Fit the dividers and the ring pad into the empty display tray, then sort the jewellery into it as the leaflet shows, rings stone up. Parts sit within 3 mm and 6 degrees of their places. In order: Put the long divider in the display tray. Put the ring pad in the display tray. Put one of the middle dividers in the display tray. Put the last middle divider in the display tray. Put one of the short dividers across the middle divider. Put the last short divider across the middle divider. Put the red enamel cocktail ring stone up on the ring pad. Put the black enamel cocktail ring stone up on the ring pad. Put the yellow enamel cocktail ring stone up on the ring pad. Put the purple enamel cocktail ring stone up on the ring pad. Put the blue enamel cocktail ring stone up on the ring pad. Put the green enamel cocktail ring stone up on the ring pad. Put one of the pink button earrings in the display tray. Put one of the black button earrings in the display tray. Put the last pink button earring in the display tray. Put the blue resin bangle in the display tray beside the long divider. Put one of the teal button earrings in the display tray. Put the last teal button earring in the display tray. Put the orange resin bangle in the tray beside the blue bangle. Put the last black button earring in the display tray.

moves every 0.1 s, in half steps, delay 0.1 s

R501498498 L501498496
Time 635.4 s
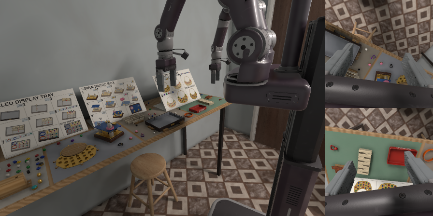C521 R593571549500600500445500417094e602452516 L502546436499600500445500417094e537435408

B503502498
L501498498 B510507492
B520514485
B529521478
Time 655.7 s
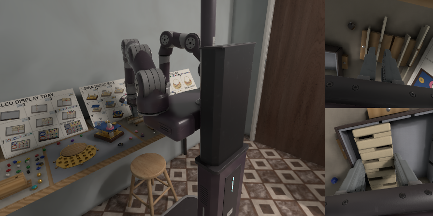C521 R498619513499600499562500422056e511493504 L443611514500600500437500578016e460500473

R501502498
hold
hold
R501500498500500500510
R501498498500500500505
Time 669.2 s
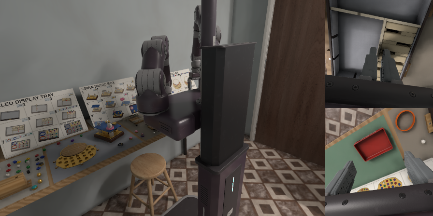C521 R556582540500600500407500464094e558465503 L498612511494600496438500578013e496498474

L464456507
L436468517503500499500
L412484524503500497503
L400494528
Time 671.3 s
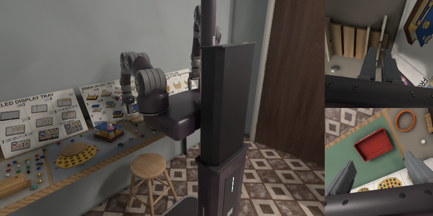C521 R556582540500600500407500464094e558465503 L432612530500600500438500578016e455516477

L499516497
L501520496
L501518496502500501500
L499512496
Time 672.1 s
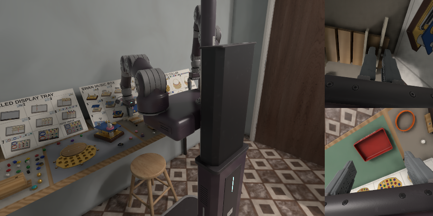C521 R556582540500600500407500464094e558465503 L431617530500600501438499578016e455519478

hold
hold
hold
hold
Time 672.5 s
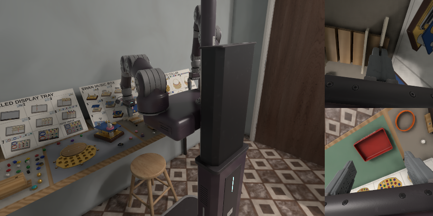C521 R556582540500600500407500464094e558465503 L431617530500600500438499578003e455520478

hold
L499488496
L501476496
L508460494
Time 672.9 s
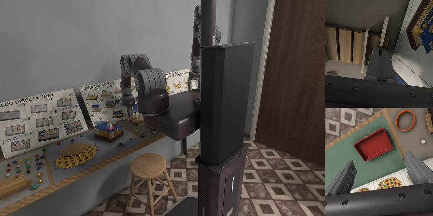C521 R556582540500600500407500464094e558465503 L432615530500600501438499578003e455517478

L520448490
L545454479497500501500
L571468471
L592480463
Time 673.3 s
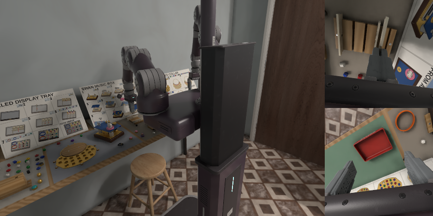C521 R556582540500600500407500464094e558465503 L441606526499600500438499578003e461505476

L604490458497500501500
L607494457
L605496457
L605496457498500499500
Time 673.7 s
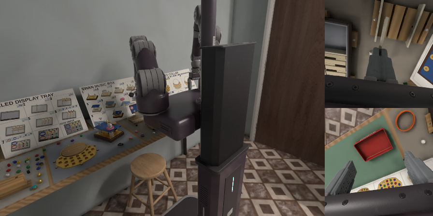C521 R556582540500600500407500464094e558465503 L463605518497600500438498578003e473495473

L607496457
L607496457496502501500
L607496457
L605496457498500499500
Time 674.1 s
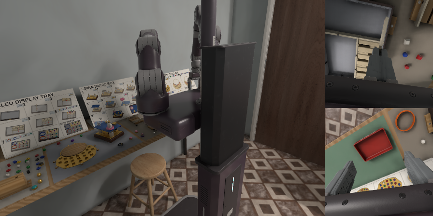C521 R556582540500600500407500464094e558465503 L486604510496600498438499579003e488491471

L600500459498500499500
L585510465
L563518474498500499500
L535524484
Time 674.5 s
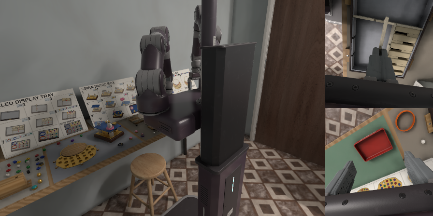C521 R556582540500600500407500464094e558465503 L504606503496600498438499578003e499490468

L513526492
L504516495
hold
hold
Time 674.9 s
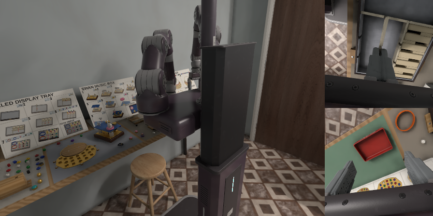C521 R556582540500600500407500464094e558465503 L506610502496600497438500578003e501493470

L501506496502500501500
L504512495
L503510497
L501506498
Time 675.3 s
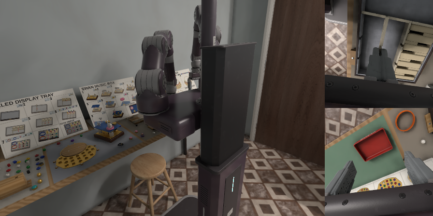C521 R556582540500600500407500464094e558465503 L507612502496600498438499578003e501494470

L497502503
L494502506
L494500506
L497500503
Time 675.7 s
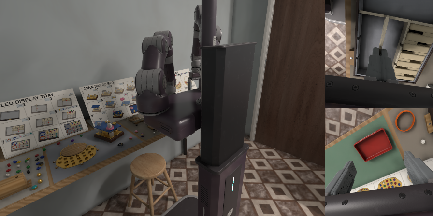C521 R556582540500600500407500464094e558465503 L506612503497600498439500579003e501495471

L503500499502496501500
L506502494
L506506496503498497500
L503510497506500494500
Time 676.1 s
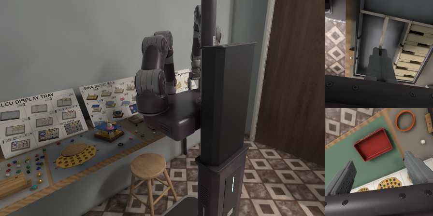C521 R556582540500600500407500464094e558465503 L507613502497600499437499578003e501495470

L501512498506500494500
L499512497
L499508497
L499506497
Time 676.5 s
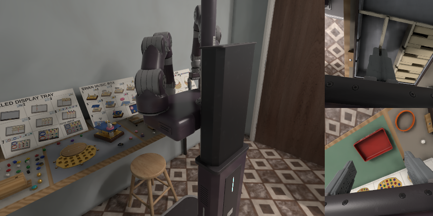C521 R556582540500600500407500464094e558465503 L507615502500600501437499578003e500496471

L498504499500504500500
L497502503501508498500
hold
L498500499
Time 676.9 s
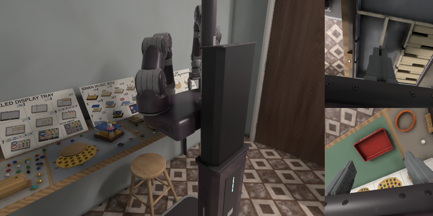C521 R556582540500600500407500464094e558465503 L506616503500600501439500579003e500497472

L501500498502498501500
L501502496502496501500
L501504496
L499504496
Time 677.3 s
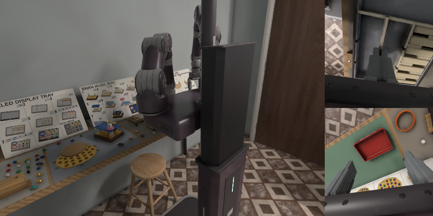C521 R556582540500600500407500464094e558465503 L506616503500600501438499578003e500497471

L499506497
L499508497
L499506497
hold
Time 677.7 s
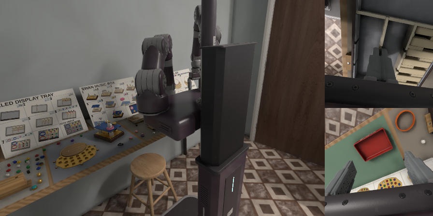C521 R556582540500600500407500464094e558465503 L506618503500600501438499578003e500498472

hold
L499500497500500500510
hold
hold
hold
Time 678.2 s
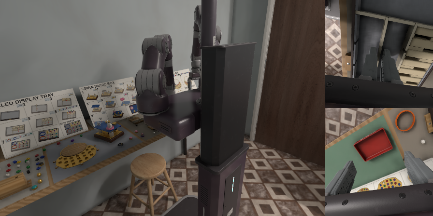C521 R556582540500600500407500464094e558465503 L506618503500600501438499578013e500498472

L501498496
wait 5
L499498497
hold
L499500497
L499500497
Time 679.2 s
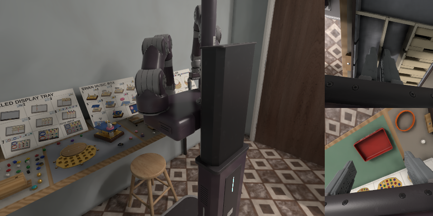C521 R556582540500600500407500464094e558465503 L506618502500600501438499578013e500498472

hold
L499496497
L499484497
L497470497
L485458501
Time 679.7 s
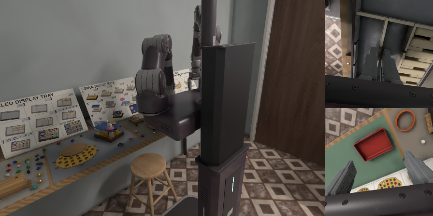C521 R556582540500600500407500464094e558465503 L506616502500600501438499578013e500496471

L467454506
L438464509
L415478516500500500503
L401490518
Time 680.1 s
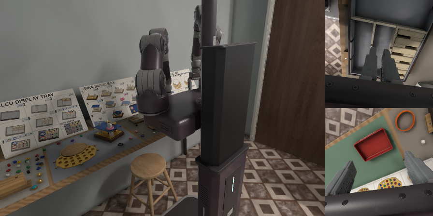C521 R556582540500600500407500464094e558465503 L496608504500600502438499578013e491490469

L397494519
L395494518
L396494516499500502500
L397496519
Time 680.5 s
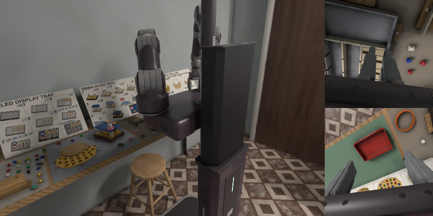C521 R556582540500600500407500464094e558465503 L474607509501600501438499578016e477492470

L400498518
L417508515
L440520510499500502500
L467524506
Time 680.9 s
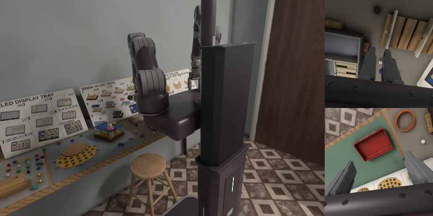C521 R556582540500600500407500464094e558465503 L455608512500600500438500578016e466496471

L487524500
L499516497
hold
hold
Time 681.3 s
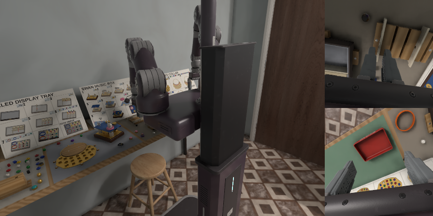C521 R556582540500600500407500464094e558465503 L452612513500600500438500578016e465499473

hold
L501504498
L500510500
L500516500
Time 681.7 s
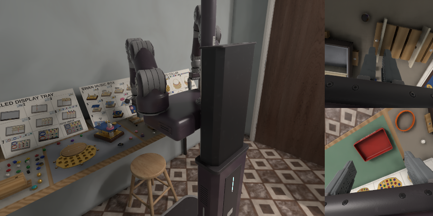C521 R556582540500600500407500464094e558465503 L452613513500600500438500578016e465500473

L501518498
L501518496
L501512498
L501506498
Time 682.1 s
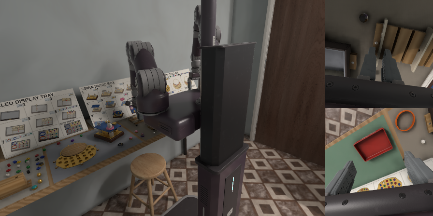C521 R556582540500600500407500464094e558465503 L452617513500600500438500578016e465503474

hold
hold
L499498497502500501484
hold
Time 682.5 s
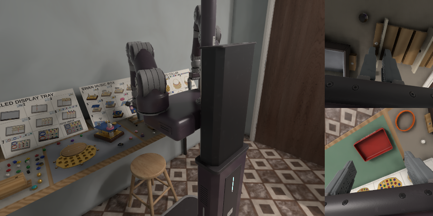C521 R556582540500600500407500464094e558465503 L452617513499600501438499578008e465504474

hold
hold
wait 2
L501490498
L501480498
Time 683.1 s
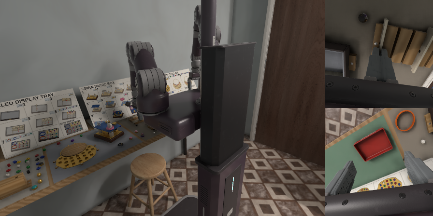C521 R556582540500600500407500464094e558465503 L452617513499600501438499578003e465503474

L503464497500496500500
L510452495500490500500
L530454491498472499500
L549464487498454499500
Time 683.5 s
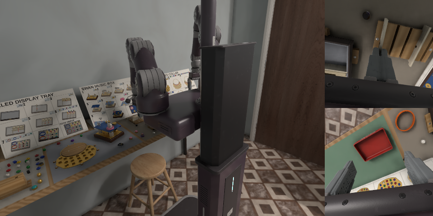C521 R556582540500600500407500464094e558465503 L454609513499600501433498574003e468496471

L566480484500438500500
L578492481501426498500
L583496479499420497500
L580496480499422497500
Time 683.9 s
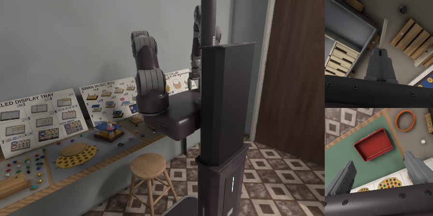C521 R556582540500600500407500464094e558465503 L469606510499600501406499533003e477491470

L581496478498422499500
L581496478500420500500
L582498481501420498500
L578502481501426498500
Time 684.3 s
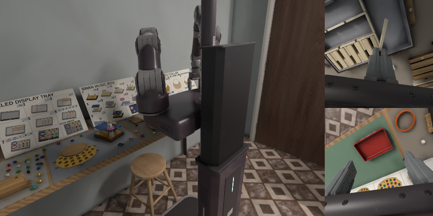C521 R556582540500600500407500464094e558465503 L487605506499600501403499475003e488489468

L562510485501440498500
L544518489501456498500
L523524493501476498500
L508524496
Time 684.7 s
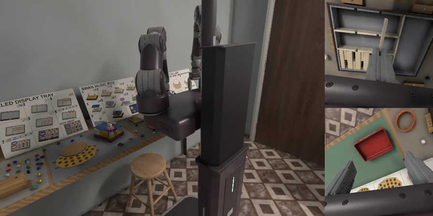C521 R556582540500600500407500464094e558465503 L499608504499600500421500439003e495491469

L501514496
L499504496500500500500
hold
hold
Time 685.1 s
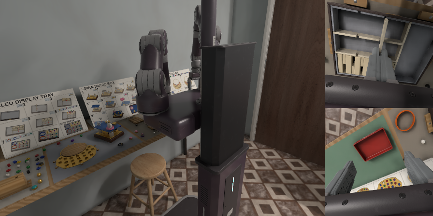C521 R556582540500600500407500464094e558465503 L499611503500600500422500438003e495493470

hold
L501504498
L501508498502500501500
L499508496
L499506496
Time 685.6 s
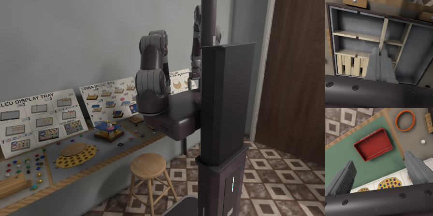C521 R556582540500600500407500464094e558465503 L499612503500600501422500438003e495494470

hold
L500502500
L500506500
L501510498
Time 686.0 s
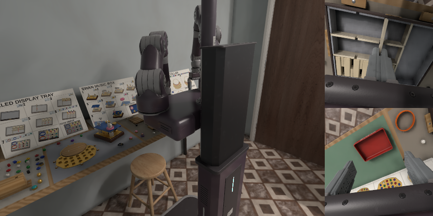C521 R556582540500600500407500464094e558465503 L499614503500600501422500438003e495495471

L499508496
L499506496
L501502498
L502500501
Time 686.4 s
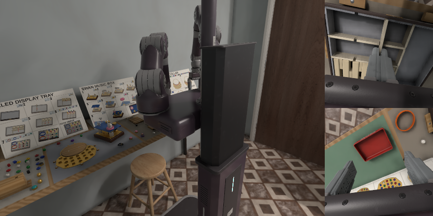C521 R556582540500600500407500464094e558465503 L499616503500600501422500438003e496496472

L500498500
L498498499
L497498497502498501500
L497500495500496500500
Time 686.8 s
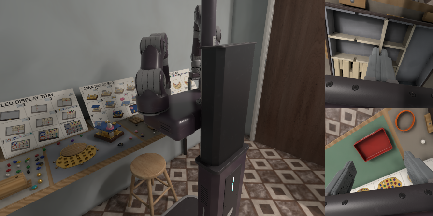C521 R556582540500600500407500464094e558465503 L499616503500600501422500438003e495496472

L499500496500498500500
L501502498500502500500
hold
hold
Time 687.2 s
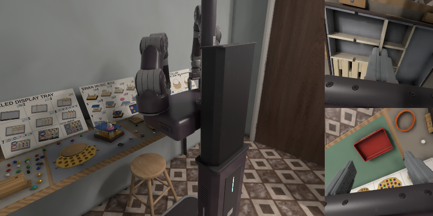C521 R556582540500600500407500464094e558465503 L499616503499600501422500438003e496497472

hold
L501502498
L499506497
L499508497
